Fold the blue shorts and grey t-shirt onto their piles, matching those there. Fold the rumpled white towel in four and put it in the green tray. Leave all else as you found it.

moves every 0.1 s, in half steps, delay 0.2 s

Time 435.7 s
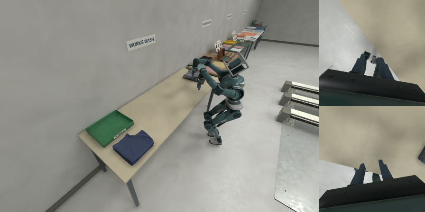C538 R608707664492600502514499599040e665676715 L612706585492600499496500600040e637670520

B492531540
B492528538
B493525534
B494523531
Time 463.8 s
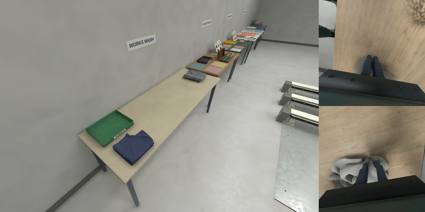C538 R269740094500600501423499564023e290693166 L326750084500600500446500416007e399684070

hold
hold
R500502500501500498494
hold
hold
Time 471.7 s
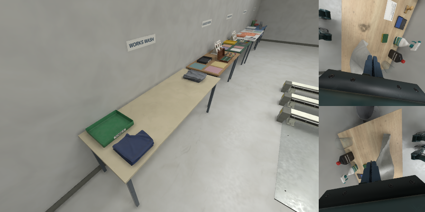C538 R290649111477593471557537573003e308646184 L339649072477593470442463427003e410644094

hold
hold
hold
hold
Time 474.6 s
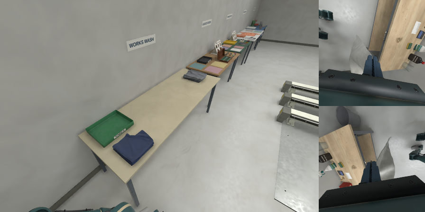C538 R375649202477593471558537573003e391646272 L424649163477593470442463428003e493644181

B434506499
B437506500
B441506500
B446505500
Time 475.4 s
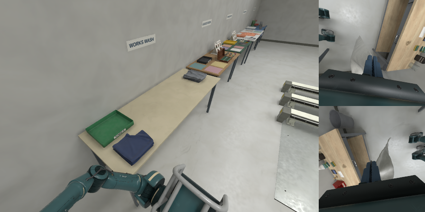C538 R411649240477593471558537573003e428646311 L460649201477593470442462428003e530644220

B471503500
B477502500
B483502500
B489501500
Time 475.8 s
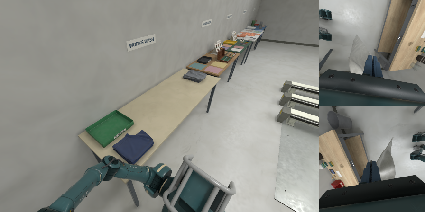C538 R421649250477593471558537573003e439646322 L470649211477593470442462428003e541644231

hold
B497499498
B494497495
B488494492
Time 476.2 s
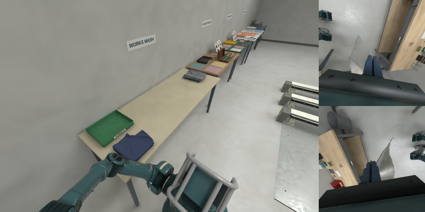C538 R423649253477593471558537573003e442646326 L472649213477593471441463428003e544644234

B482491489
B477488485
B472486481
B468484478
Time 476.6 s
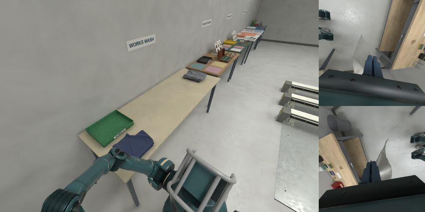C538 R423649264476593472560537571003e444646337 L471649223476593471439463430003e543644242

B463482475
B458480472
B454478469
B451476466
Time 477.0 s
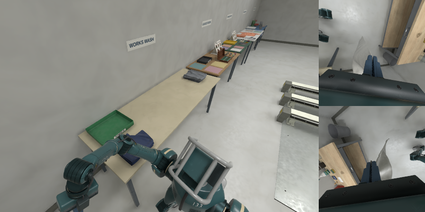C538 R424649290474593474565537566003e450646360 L468649246474593473434463435003e542644259

B448475464
B444474462
B440472460
B438470458
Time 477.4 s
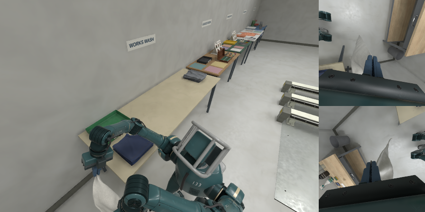C538 R428649326471593477572537559003e462646394 L468649278471593476428463442003e543644284

B436470456
B435470456
L501500498502500501500 B432469454
B432468454
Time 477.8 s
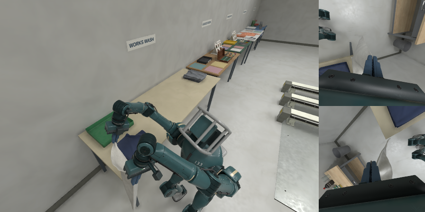C538 R439649370469593480579537549003e481646433 L472649317469593480421463452003e547644313

B432468454
B431467453
B431468454
B432468454
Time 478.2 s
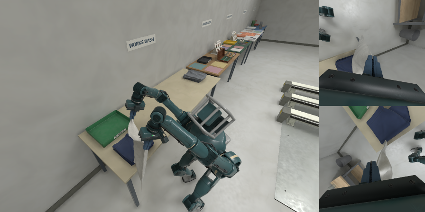C538 R454649410466593484584537539003e500646463 L480649354466593484416463461003e553644336

L501500498 B434469455
R501500498500502500500 B435470456
B437471458
B439471459
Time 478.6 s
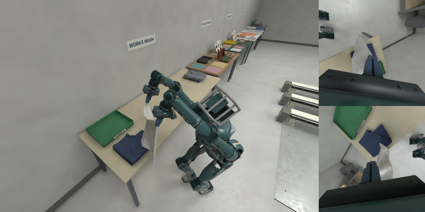C538 R476649453464593489589537528003e529646498 L495649393464593489411463473003e565644366

B442472461
R498500499 B446474463
B449476465
B452477467
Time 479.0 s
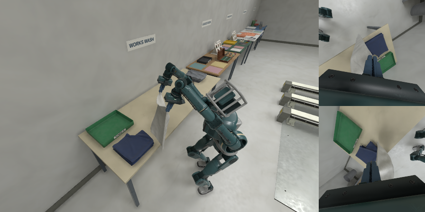C538 R501649487463593493591537516003e560646527 L512649426463593493409463484003e579644391

B456479470
B461481473
B465483476
B470485480
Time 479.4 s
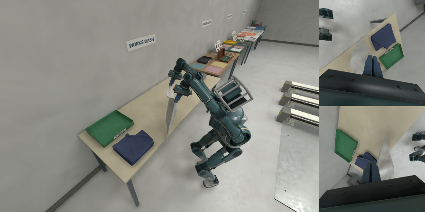C538 R523649512463593497592537507003e586646547 L529649450463593497408462492003e592644410

B475487483
B480490486
B485492490
B490495493
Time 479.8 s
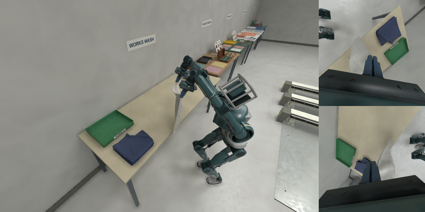C538 R539649527463593499593537502003e607646560 L541649465463593499407462498003e603644423

hold
B500498497
B504494492
B506489484
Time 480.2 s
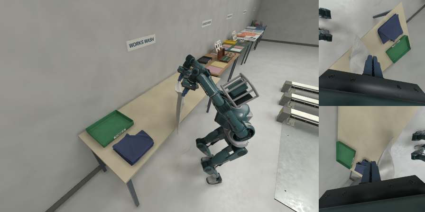C538 R543649530463593500593537501003e611646562 L543649468462593500407462499003e605644425

B508485477
B510481471
B512476465
B514472459
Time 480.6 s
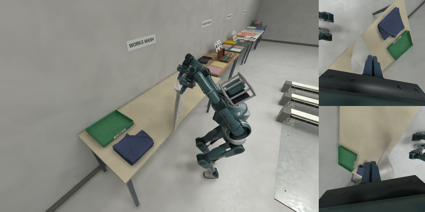C538 R543649541463593502593537496003e612646568 L540649479463593502407463504003e601644431

B515469454
B517466450
B518464447
B519462444
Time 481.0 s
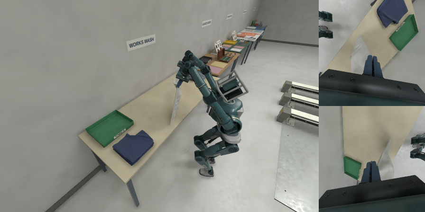C538 R546649568463593506591537484003e618646585 L536649507463593506409463516003e591644451

B519461442
B519460441
B519461442
B519461443
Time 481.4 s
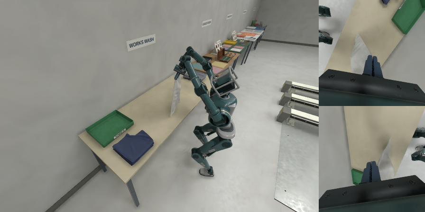C538 R558649608465593513587537467003e633646613 L536649549465593513413463532003e579644487

B519462445
B518464447
B516467450
B515470454
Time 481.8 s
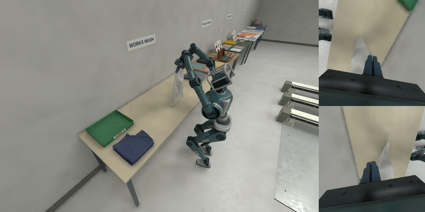C538 R574649640468593519580537454003e649646633 L543649586468593518420463546003e575644518

B514473459
B512477465
B510481472
B508485478
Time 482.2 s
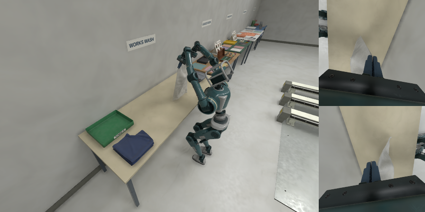C538 R588649660470593522575537445003e661646643 L551649610470593522425463555003e575644536

B506490485
B503495492
hold
hold
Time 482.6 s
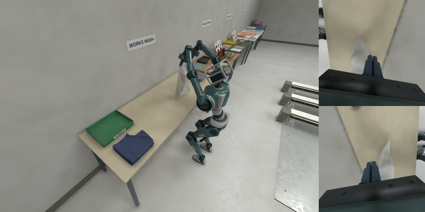C538 R597649670471593524571537441003e669646650 L557649622471593524429463559003e576644549

hold
hold
hold
hold
